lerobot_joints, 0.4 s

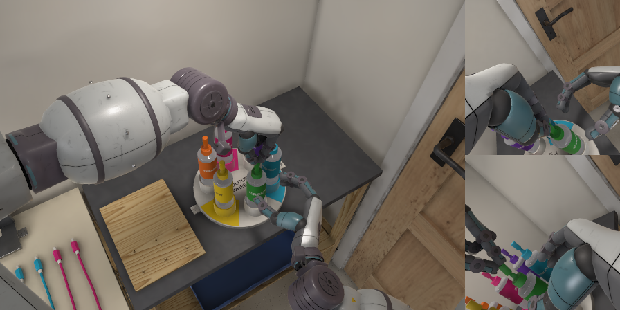R joints 23 16 -50 126 -56 -70 142, 578 45 962, 83 51 -20, 52 -85 0, 63, tips 21 16 153, 34 99 154, 9 99 154. L joints 121 50 -107 113 105 -43 -20, 627 75 1042, -1 -1 -100, -26 97 0, 0, tips 21 -49 153, 25 -64 155, 9 -54 86. Torso joints 494. Base. Camera 129 215 1757, 58 -10 -81, -18 -98 -1
{"right_j1.pos": 23.3, "right_j2.pos": 15.8, "right_j3.pos": -50.4, "right_j4.pos": 126.2, "right_j5.pos": -55.9, "right_j6.pos": -69.9, "right_j7.pos": 142.3, "right_grip.pos": 53, "right_thumb_x.pos": 21.0, "right_thumb_y.pos": 16.2, "right_thumb_z.pos": 153.1, "right_index_x.pos": 33.7, "right_index_y.pos": 99.2, "right_index_z.pos": 154.0, "right_middle_x.pos": 9.3, "right_middle_y.pos": 99.4, "right_middle_z.pos": 154.1, "left_j1.pos": 121.2, "left_j2.pos": 50.2, "left_j3.pos": -107.4, "left_j4.pos": 112.8, "left_j5.pos": 105.4, "left_j6.pos": -43.2, "left_j7.pos": -20.1, "left_grip.pos": 0, "left_thumb_x.pos": 21.1, "left_thumb_y.pos": -48.7, "left_thumb_z.pos": 152.9, "left_index_x.pos": 25.0, "left_index_y.pos": -64.4, "left_index_z.pos": 155.0, "left_middle_x.pos": 8.6, "left_middle_y.pos": -53.7, "left_middle_z.pos": 86.5, "t1.pos": 493.8, "forward.pos": 0.0, "left.pos": 0.0, "turn_left.pos": 0.0}

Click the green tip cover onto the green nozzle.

{"right_j1.pos": 23.6, "right_j2.pos": 15.6, "right_j3.pos": -50.3, "right_j4.pos": 126.0, "right_j5.pos": -55.7, "right_j6.pos": -69.9, "right_j7.pos": 142.1, "right_grip.pos": 53, "right_thumb_x.pos": 20.9, "right_thumb_y.pos": 15.8, "right_thumb_z.pos": 153.2, "right_index_x.pos": 33.7, "right_index_y.pos": 99.1, "right_index_z.pos": 154.0, "right_middle_x.pos": 9.2, "right_middle_y.pos": 100.1, "right_middle_z.pos": 154.1, "left_j1.pos": 119.7, "left_j2.pos": 50.0, "left_j3.pos": -107.7, "left_j4.pos": 112.1, "left_j5.pos": 104.6, "left_j6.pos": -42.5, "left_j7.pos": -20.7, "left_grip.pos": 0, "left_thumb_x.pos": 22.6, "left_thumb_y.pos": -60.7, "left_thumb_z.pos": 149.9, "left_index_x.pos": 27.3, "left_index_y.pos": -53.6, "left_index_z.pos": 151.3, "left_middle_x.pos": 8.8, "left_middle_y.pos": -54.6, "left_middle_z.pos": 81.6, "t1.pos": 492.9, "forward.pos": 0.0, "left.pos": 0.0, "turn_left.pos": 0.0}
